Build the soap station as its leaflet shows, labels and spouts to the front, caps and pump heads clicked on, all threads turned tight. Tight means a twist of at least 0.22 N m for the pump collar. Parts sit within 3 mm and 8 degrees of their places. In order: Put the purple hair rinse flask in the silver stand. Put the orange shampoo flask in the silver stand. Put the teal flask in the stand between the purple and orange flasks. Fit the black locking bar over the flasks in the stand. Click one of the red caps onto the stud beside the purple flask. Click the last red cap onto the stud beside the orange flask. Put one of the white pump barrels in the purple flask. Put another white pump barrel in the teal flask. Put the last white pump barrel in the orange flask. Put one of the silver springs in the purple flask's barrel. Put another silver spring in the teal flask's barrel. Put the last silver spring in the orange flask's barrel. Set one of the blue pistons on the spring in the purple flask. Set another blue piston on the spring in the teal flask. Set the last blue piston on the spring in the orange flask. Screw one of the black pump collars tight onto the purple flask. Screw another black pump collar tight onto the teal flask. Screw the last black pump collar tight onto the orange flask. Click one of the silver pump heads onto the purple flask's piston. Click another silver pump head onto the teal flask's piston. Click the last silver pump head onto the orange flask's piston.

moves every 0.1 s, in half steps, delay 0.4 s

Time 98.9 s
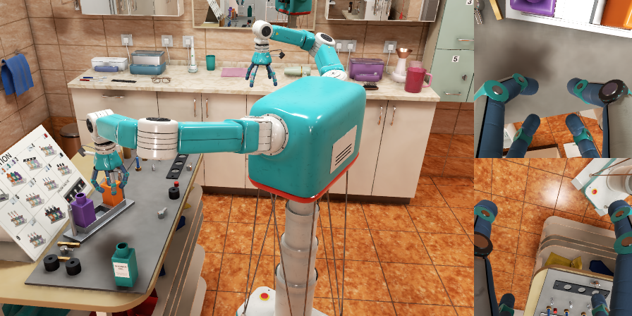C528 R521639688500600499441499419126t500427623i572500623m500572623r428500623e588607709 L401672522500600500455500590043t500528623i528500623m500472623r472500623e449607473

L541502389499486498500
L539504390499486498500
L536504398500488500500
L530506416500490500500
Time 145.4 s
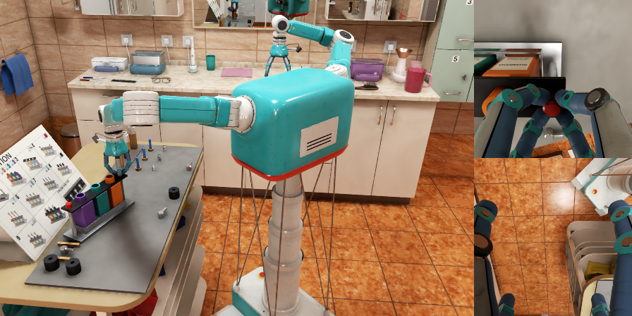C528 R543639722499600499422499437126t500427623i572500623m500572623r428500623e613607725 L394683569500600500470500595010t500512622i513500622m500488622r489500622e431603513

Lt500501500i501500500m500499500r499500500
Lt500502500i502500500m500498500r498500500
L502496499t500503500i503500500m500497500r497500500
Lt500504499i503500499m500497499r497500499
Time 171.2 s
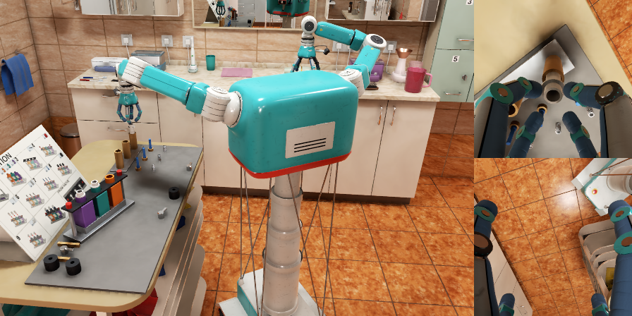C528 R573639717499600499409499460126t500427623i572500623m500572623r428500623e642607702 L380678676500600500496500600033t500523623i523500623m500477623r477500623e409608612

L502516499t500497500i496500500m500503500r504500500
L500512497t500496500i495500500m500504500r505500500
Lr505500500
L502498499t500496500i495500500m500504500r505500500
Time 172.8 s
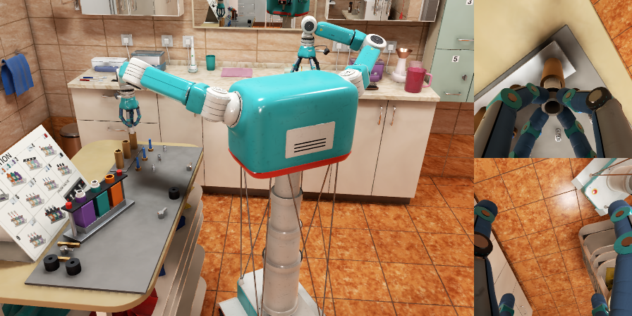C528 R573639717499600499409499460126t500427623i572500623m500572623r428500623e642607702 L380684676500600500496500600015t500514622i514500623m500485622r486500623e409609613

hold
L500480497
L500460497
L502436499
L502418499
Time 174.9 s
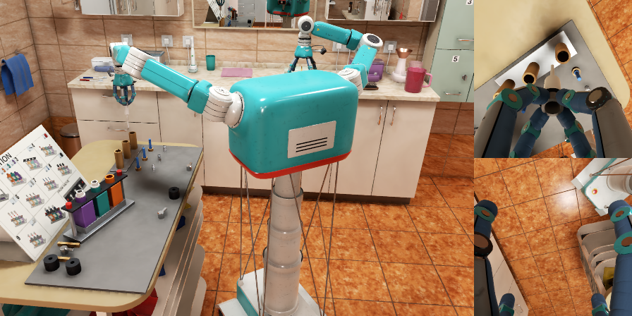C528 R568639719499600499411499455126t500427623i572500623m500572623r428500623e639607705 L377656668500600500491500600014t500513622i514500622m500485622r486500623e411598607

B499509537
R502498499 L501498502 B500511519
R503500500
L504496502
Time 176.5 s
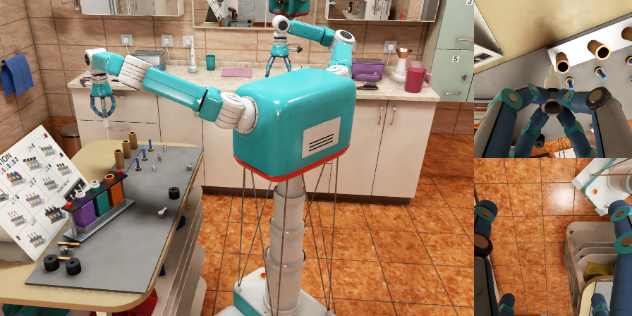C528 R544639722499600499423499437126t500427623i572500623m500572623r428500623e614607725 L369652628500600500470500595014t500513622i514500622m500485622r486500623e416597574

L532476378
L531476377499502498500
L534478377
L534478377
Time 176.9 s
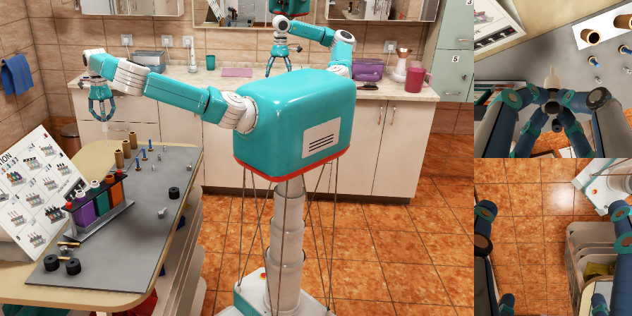C528 R544639721499600499423499437126t500427623i572500623m500572623r428500623e614607725 L375647604499600501470499595014t500513622i514500622m500485622r486500623e418593549

L533482380499500498500
L527516398
L519554425e535544448
L511582460e523534468
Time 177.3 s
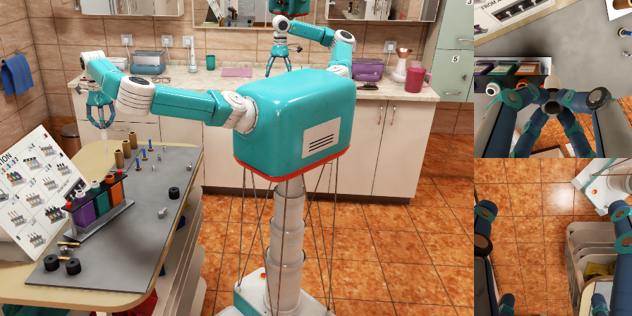C528 R544639721499600499423499437126t500427623i572500623m500572623r428500623e614607725 L382643577499600501471499596014t500513622i514500622m500485622r486500623e426598524

L504590489e511516486
L500576497e503508495
L499548498
L502522499500500500500
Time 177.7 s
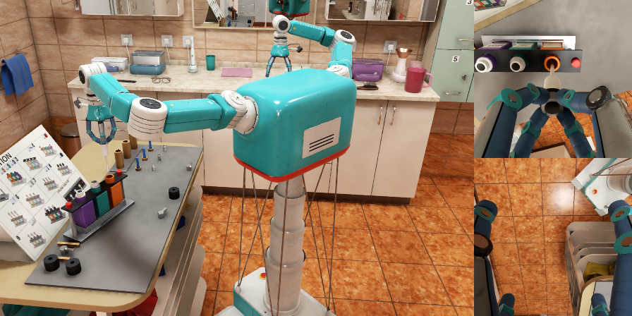C528 R544639721499600499423499437126t500427623i572500623m500572623r428500623e614607725 L388650558500600500471499596014t500513622i514500622m500485622r486500623e436608508

hold
Lt500483489i473500483
hold
hold
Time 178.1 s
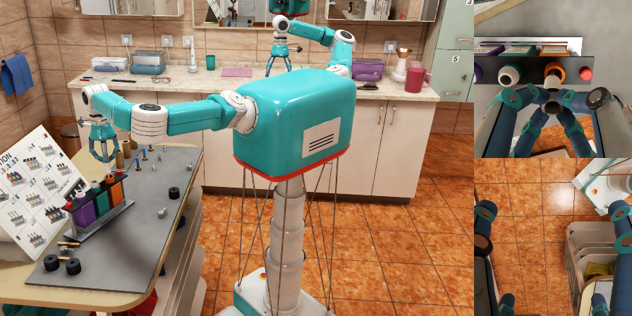C528 R544639721499600499423499437126t500427623i572500623m500572623r428500623e614607725 L388664557500600500471500596014t500513622i514500622m500485622r486500623e438611505

hold
L500502503
L501508504
L500512503
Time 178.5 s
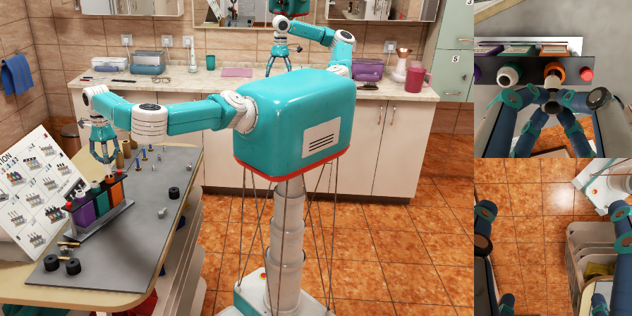C528 R544639721499600499423499437126t500427623i572500623m500572623r428500623e614607725 L388665558500600500471500596014t500513622i514500623m500485622r486500623e438611505

L500516500
L502520499
L502526499
L502528499
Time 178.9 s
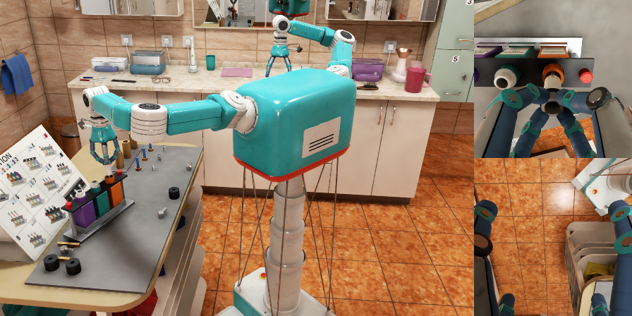C528 R544639721499600499423499437126t500427623i572500623m500572623r428500623e614607725 L388666558500600500471500596014t500513622i514500623m500485622r486500623e437611506

L502528499
L500530500
L502528499
L500514497
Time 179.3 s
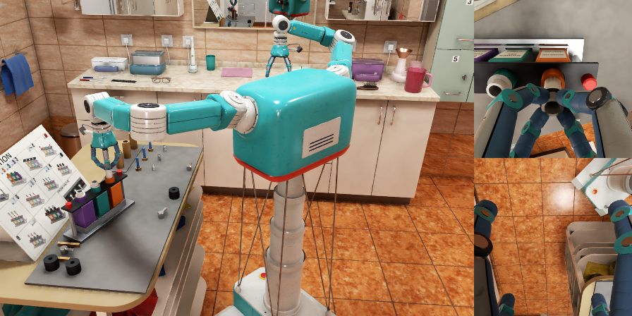C528 R544639721499600499423499437126t500427623i572500623m500572623r428500623e614607725 L388672558500600500471500596014t500513622i514500623m500485622r486500623e437610506

hold
L500498500
hold
Lt500487493i479500488m500520488r522500487
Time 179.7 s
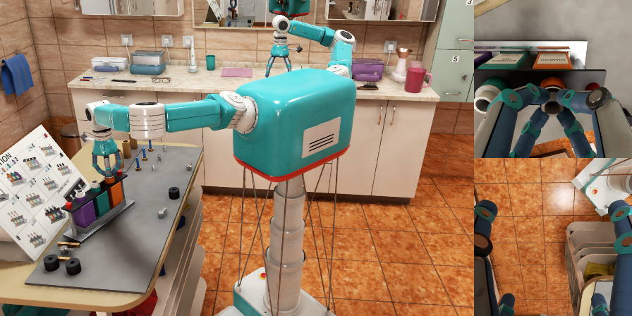C528 R544639721499600499423499437126t500427623i572500623m500572623r428500623e614607725 L388678558500600500471500596014t500513622i514500623m500485622r486500623e436610507

Lt500495498i492500497m500507497r508500497
Lt500501500i501500500m500499500r499500500
L502498499t500502500i502500500m500498500r498500500
Lt500503499i503500499m500497499r497500499
Lt500504500i504500500m500496500r496500500
Lt500507501i507500500m500494501r493500500
Lm500496501
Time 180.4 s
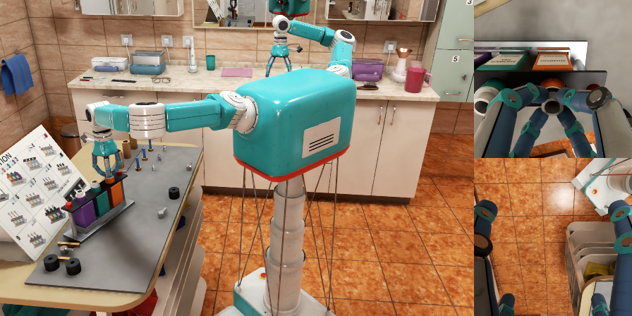C528 R544639721499600499423499437126t500427623i572500623m500572623r428500623e614607725 L388678558500600500471500596018t500515622i515500623m500483623r484500624e436609507

Lm500497501
hold
L502494499m500499500
L502482499
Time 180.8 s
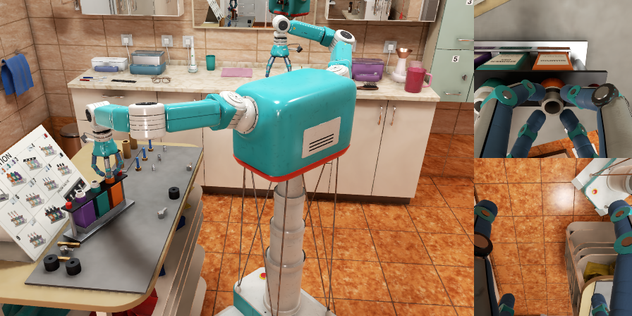C528 R544639721499600499423499437126t500427623i572500623m500572623r428500623e614607725 L388678558500600500471500596028t500520623i520500623m500479623r480500623e436609507

L501468504
L508456522
L514456545
L524488573
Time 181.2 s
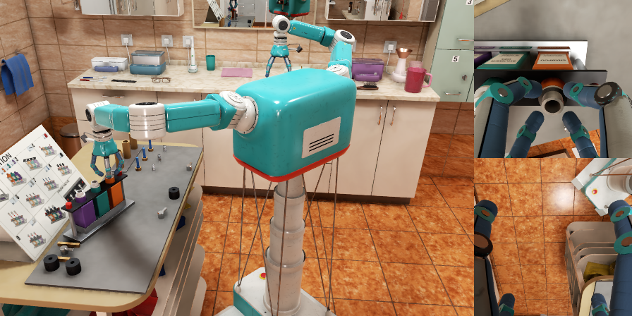C528 R544639721499600499423499437126t500427623i572500623m500572623r428500623e614607725 L388677558500600500471500596032t500523623i523500623m500477623r477500623e436610507

L530526594t500497500i496500500m500503500r504500500
L533544600t500495499i493500498m500506498r507500498
L534548601t500497500i497500500m500503500r503500500
L536546600t500495498i493500497m500507497r507500497
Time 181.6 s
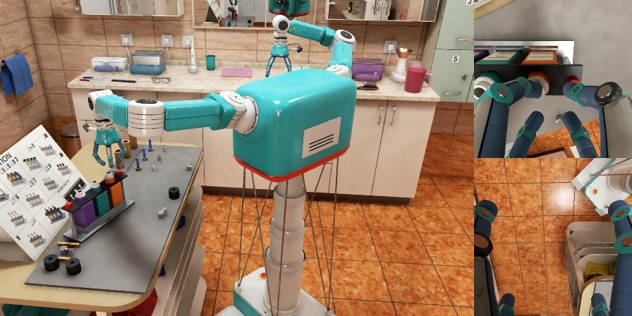C528 R544639721499600499423499437126t500427623i572500623m500572623r428500623e614607725 L390670565500600500471500596032t500523623i523500623m500477623r477500623e435608508

L537546602t500491496i487500494m500513494r513500494
L534546601t500501501i501500501m500499501r499500501
L533546600t500504502
L536546600
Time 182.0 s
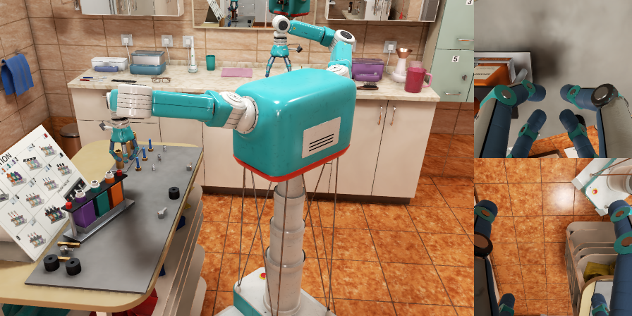C528 R544639721499600499423499437126t500427623i572500623m500572623r428500623e614607725 L397679587500600499470501596025t500519623i519500622m500481622r481500623e425602523

L533544597
L530542587
L527540571501502502500
L516536541
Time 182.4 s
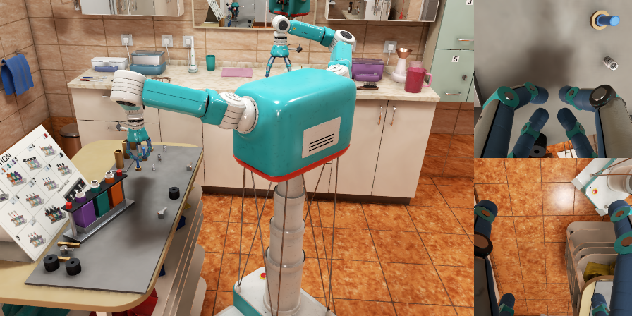C528 R544639721499600499423499437126t500427623i572500623m500572623r428500623e614607725 L404690610501600499470501595022t500518623i517500622m500483622r483500622e416600546

L506530513
L502518499
L500504497
hold
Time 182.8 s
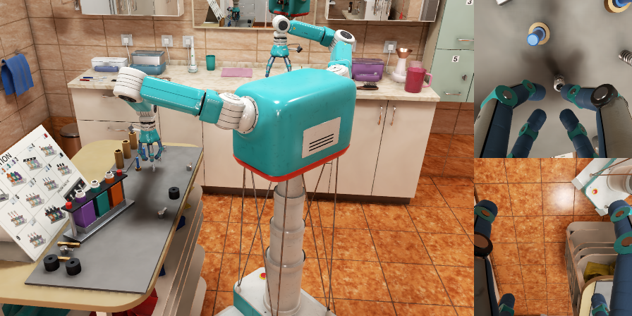C528 R544639722499600499423499437126t500427623i572500623m500572623r428500623e614607725 L410700627500600499471501596025t500520623i519500623m500481623r481500623e413605567

hold
hold
L502506499
L503516497
L503522497
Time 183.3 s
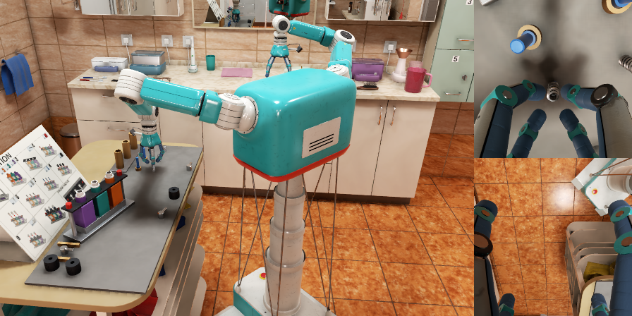C528 R544639721499600499423499437126t500427623i572500623m500572623r428500623e614607725 L410703628500600499471501596025t500520623i519500623m500481623r481500623e412607570

L503520497t500495500i496500500m500504500r505500500
L502512496i495500500m500505500
L500502497t500494500i495500500m500505500r506500500
Lt500494500i494500500m500505500r506500500
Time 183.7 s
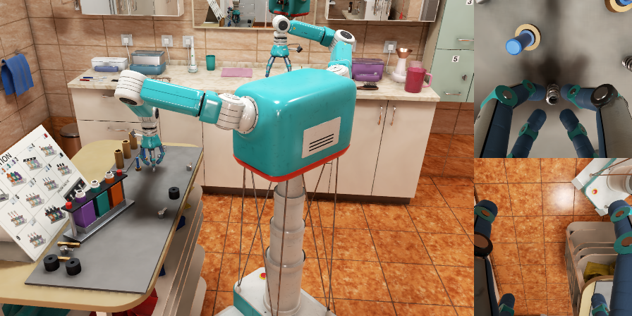C528 R544639721499600499423499437126t500427623i572500623m500572623r428500623e614607725 L410706628500600500471500596025t500520623i519500623m500481623r481500623e412608571

Lt500495500i494500500m500505500r506500500
Lt500494500i494500500m500505500r506500500
Lt500499500m500501500r502500500
Lt500494496i491500494m500509495r510500494
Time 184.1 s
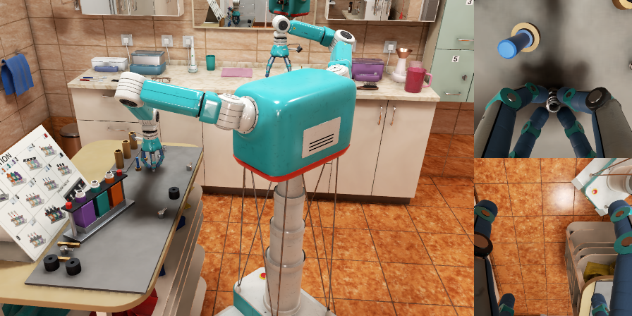C528 R544639721499600499423499437126t500427623i572500623m500572623r428500623e614607725 L411709628500600500471500596016t500514623i515500623m500485623r486500624e412610572

Lt500488492i482500488m500518489r518500488
L500496500t500483489i477500483m500523484r524500483
L500480500t500485491i478500486m500522486r523500485
L502460499t500485491r522500485
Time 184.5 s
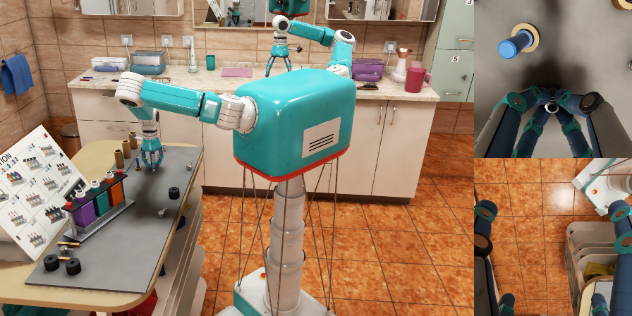C528 R544639721499600499423499437126t500427623i572500623m500572623r428500623e614607725 L411708628500600500471500596011t500511624i512500625m500487624r488500625e412610572

L501434494
L498414488e509456464
L487400469e513452443
L480404444
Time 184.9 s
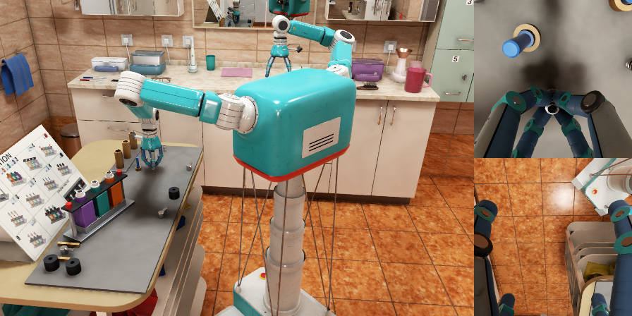C528 R544639721499600499423499437126t500427623i572500623m500572623r428500623e614607725 L410706628500600500471500596007t500510623i510500623m500489622r490500623e412609571

L472422415504498505500
L465446397506500511500
L461460390506500513500
L462466387506500513500
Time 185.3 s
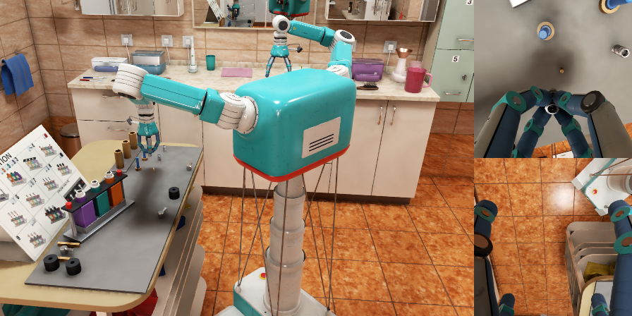C528 R544639722499600499423499437126t500427623i572500623m500572623r428500623e614607725 L409687623500600500471500596007t500510623i510500623m500489622r490500623e414601563

L462470387506500513500
L460468385504500515500
L462468387506500513500
L462468387506500513500e570546412
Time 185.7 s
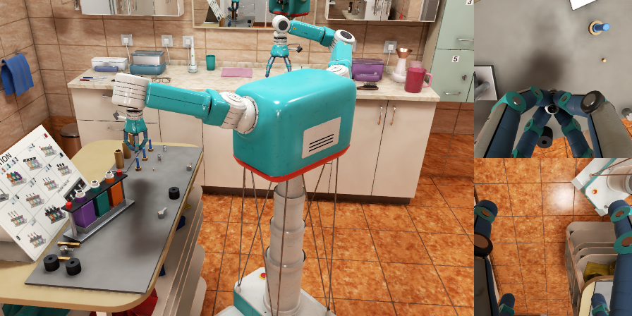C528 R544639721499600499423499437126t500427623i572500623m500572623r428500623e614607725 L401676601492600505471493595007t500510623i510500623m500489622r490500623e420599536

L460470388506500513500e570548425
L460470388505500512500e569544436
L460468385503500510500e562534452
L462468387502500506500e553524464
